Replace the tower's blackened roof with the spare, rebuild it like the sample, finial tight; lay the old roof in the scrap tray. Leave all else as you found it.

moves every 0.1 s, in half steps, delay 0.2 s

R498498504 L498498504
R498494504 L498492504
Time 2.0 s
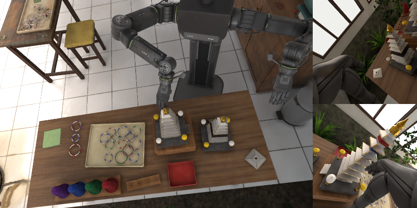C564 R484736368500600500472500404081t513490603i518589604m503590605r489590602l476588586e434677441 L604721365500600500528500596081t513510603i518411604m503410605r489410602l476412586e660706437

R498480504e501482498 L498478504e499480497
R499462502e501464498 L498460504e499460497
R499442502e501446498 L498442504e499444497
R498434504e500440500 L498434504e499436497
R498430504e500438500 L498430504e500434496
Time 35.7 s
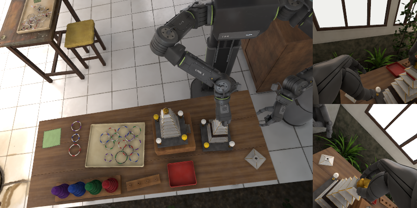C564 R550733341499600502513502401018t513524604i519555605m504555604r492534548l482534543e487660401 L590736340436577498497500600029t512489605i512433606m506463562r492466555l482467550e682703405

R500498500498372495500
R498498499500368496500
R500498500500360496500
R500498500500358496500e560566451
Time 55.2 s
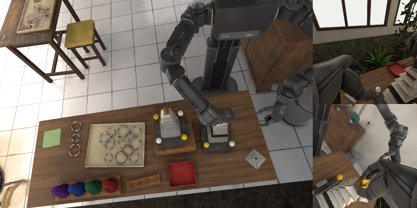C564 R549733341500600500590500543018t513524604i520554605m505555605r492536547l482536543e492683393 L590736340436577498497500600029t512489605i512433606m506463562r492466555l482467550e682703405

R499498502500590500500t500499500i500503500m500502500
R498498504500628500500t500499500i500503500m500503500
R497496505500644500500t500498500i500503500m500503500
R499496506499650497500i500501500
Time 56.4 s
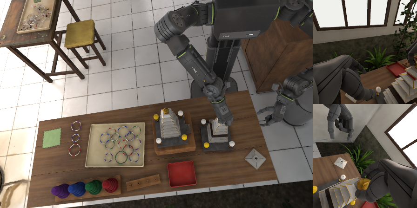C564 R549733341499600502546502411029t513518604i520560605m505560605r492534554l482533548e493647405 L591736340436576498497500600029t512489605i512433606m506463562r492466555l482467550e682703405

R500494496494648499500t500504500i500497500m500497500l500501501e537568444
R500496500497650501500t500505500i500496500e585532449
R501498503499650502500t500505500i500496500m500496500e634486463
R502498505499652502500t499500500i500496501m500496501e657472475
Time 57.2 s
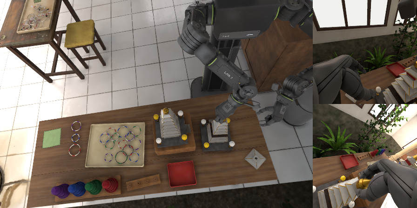C564 R549733341500600500417500445022t512521605i520555606m505556605r492534555l482533550e515653394 L591736340436577498497500600029t512489605i512433606m506463562r492466555l482467550e682703405

R496498505500506500500i500494499m500493498l501500498
Rr500500498l501500498
Rt501511497r500500498
R498498504500498500500r500500498l500500498
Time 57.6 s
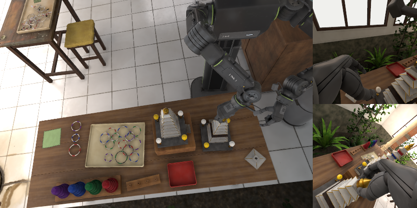C564 R550733341500600500406500465018t512524604i520555605m505556604r492534553l482533547e522652394 L590736340436577498497500600029t512489605i512433606m506463562r492466555l482467550e682703405

R497498503500466500500r500500498l500500498
R497498503500422500500
R497498503500382500500r500500498l500501498e409486520
R498498504501362498500e368514519
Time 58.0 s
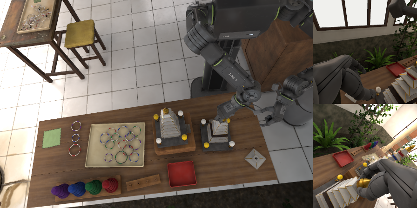C564 R550733341500600500410500457018t512524604i520554605m505556605r492534550l482533545e521652394 L591736340436576498497500600029t512489605i512433606m506463562r492466555l482467550e682703405

R498498504501352498500e338556518
R498498504499350497500r500501499l500501499e334572525
R497498503498350499500
R498498504498352499500e387558536
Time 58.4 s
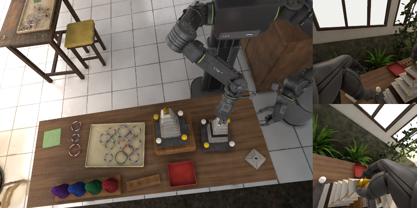C564 R550733341500600501453501412018t513524604i520554605m505556605r492534548l482534543e504652397 L591736340436576498497500600029t512489605i512433606m506463562r492466555l482467550e682703405

R498498504498356499500e411560530
R499498502499362497500r499501499
R498498499497364497500e452590504
R498498499498364495500
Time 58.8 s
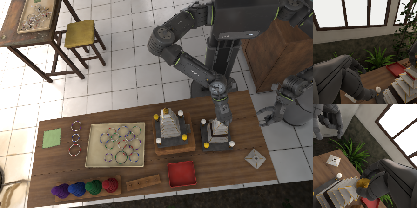C564 R549733341498600502541502409018t513525604i520555605m505556605r492534548l482535543e483662403 L590736340436577498497500600029t512489605i512433606m506463562r492466555l482467550e682703405

R498498499498360495500
R500498500500356496500
R502498501500360496500e566558447
R503498503503378495500
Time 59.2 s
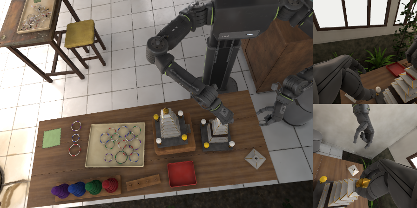C564 R549733341498600500592502461018t514525604i520555605m505555604r491535547l482535543e478676403 L590736340436577498497500600029t512489605i512433606m506463562r492466555l482467550e682703405

R503498503502398496500t497511497i498494498m500496499r500501500e579516453
R505498504502414496500e581490458
R503498503500430500500t499506498i499497499m500498499e579458466
R503498503500452500500t501501500i501500500m500499500r500499500e565450477
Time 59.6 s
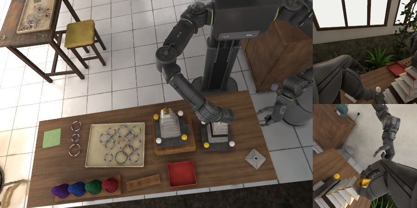C564 R549733341500600500598500520018t514525604i520555605m505555605r491535547l482535543e487684395 L590736340436577498497500600029t512489605i512433606m506463562r492466555l482467550e682703405

R502498501499494502500t501500500i501501500m500501500
R501498503501554503500t500499500i501502500m500502500
R498498504501604503500t500499500i500503500m500503500
R497498505500634500500t500498499i500503500m500503500
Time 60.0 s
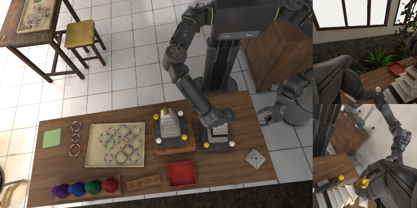C564 R549733341501600500588500548020t515523604i520556605m505555605r491535547l482535543e496678392 L590736340436577498497500600029t512489605i512433606m506463562r492466555l482467550e682703405

R497496505498646499500i500503500e425444558
R502496505499650497500t500498500r500500501l500500501
R506496505497640497500t499498500m500501500l500499501
R505496504498618495500i499501500r500499505l500499503
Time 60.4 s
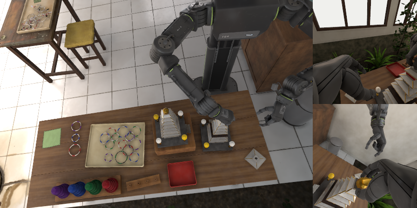C564 R549733341497600500597503477026t515520604i521559605m505559605r491535547l482535543e484671399 L590736340436577498497500600029t512489605i512433606m506463562r492466555l482467550e682703405

R502494505497598497500t498499500m500501500r500499504l501498504e579380519
R497494505499586497500l501499505e565422512
R497498505500592500500r500500502e536472499
R499498502498610499500e510518483
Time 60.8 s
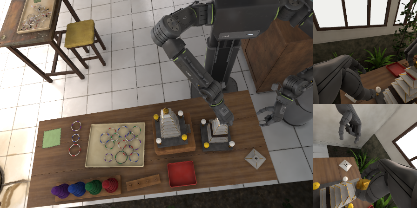C564 R550733341499600501568501426029t514519604i520560605m505560605r492534551l482534546e490651405 L590736340436577498497500600029t512489605i512433606m506463562r492466555l482467550e682703405

R499498497496630498500r500500502l500500502e503554464
R500494496494644499500e514574449
R499494497496650500500t500504500i500496500m500496500r500500502
R499496502497650501500e601516454
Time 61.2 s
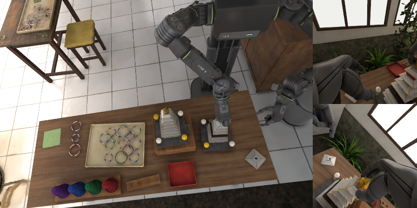C564 R549733341499600502518502402029t513518604i520561605m505560605r492534553l482533549e493650403 L590736340436577498497500600029t512489605i512433606m506463562r492466555l482467550e682703405

R500498504499650502500m500496500e647476468
R502498505499650502500t500499500i500496500m500497500e659472479
R503496503499626502500t500503500i500499500m501500500e637482488
R503496503499582502500t501508498i500498499m500499499r500500498l500500498
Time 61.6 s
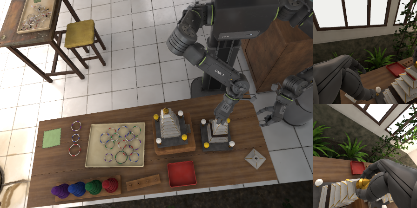C564 R549733341501600501432501426023t512521604i520557605m505556605r492534555l482533550e505655396 L590736340436577498497500600029t512489605i512433606m506463562r492466555l482467550e682703405

R501496503500540500500t501514497i499496499m500495498
Ri499495499r500500497l501500498
Rm500492498l501500498
Ri500494499r500500498
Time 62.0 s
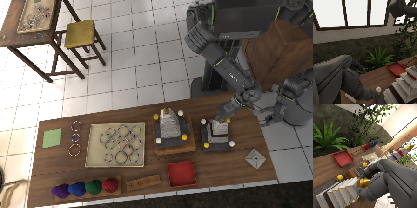C564 R550733341500600500407500464019t512524604i519555605m505557605r492534553l482533549e521652394 L591736339436577498497500600029t512489605i512433606m506463562r492466555l482467550e682703405

R498498504500494500500t502511497r500500498l500500498
R498498504500454500500r500500498l500500498
R498498504500410500500r500500498
R498498504500374500500e395494518
R498498504500358500500t500512497r500501498l500501498e354528516
